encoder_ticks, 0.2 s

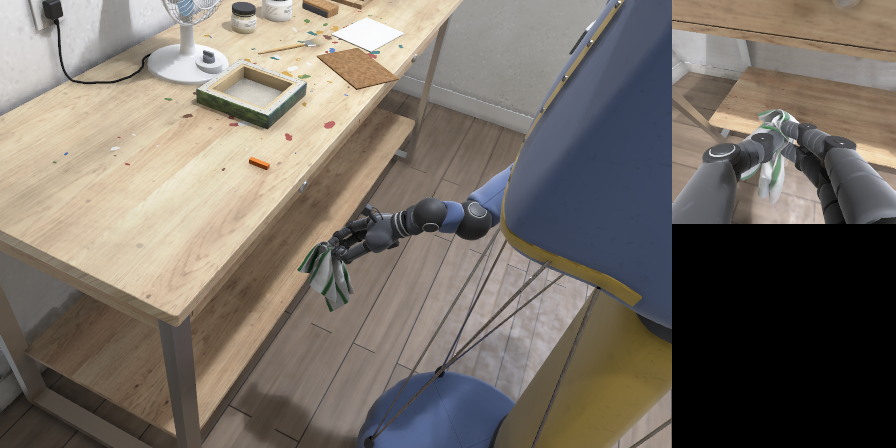R joints -6 37 -63 118 45 -46 108, 484 -94 637, 72 13 -68, 18 -98 -1, 0, tips 0 -12 177, 15 6 179, -15 6 179. Torso joints 776. Camera 192 822 1603, 23 -70 -68, -90 -42 12
1982,2467,1328,3388,2558,1525,3277,0,0,-12,177,15,6,179,-15,6,179,776

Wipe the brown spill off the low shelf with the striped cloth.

1982,2465,1328,3382,2555,1529,3281,0,0,-2,172,15,-4,175,-15,-3,175,801
